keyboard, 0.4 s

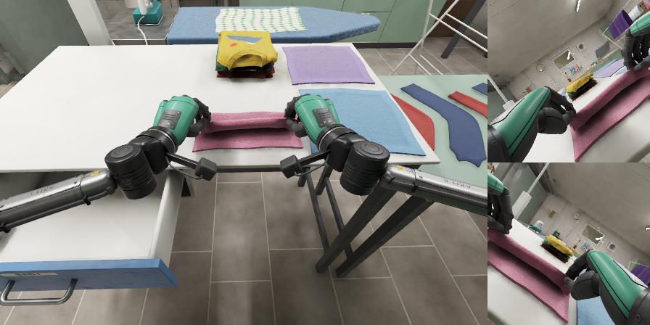R 103 342 409, -21 75 63, -16 -66 74, 0, tips 15 47 121, 16 62 126, 3 59 125, -13 52 122, -27 54 110. L -93 340 403, 19 75 64, -15 66 -73, 0, tips 20 -54 119, 24 -59 127, 4 -51 124, -13 -49 122, -27 -51 110. Base. Head 0 42. Camera 1283, 0 76 65, 100 0 0

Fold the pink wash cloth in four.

R> d1 f2 s3 j1 L> a1 f3 s2
